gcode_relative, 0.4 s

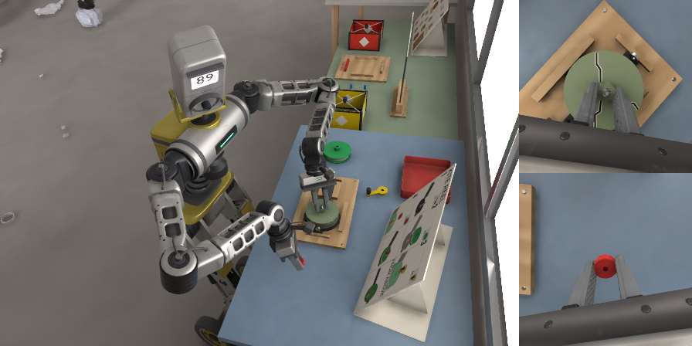R 411 -151 81, 33 7 -94, 48 -87 11, 26. L 380 90 64, 27 -31 -91, -75 -66 0, 22. Base. Camera 767 -802 1118, -42 61 -67, 87 48 -11

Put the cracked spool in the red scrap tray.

T1 G91 G1 X0.0 Y0.0 Z0.0 A0.0 B0.0 C0.0 S0.0
T2 G91 G1 X6.1 Y6.9 Z64.6 A0.0 B0.0 C1.2 S0.0
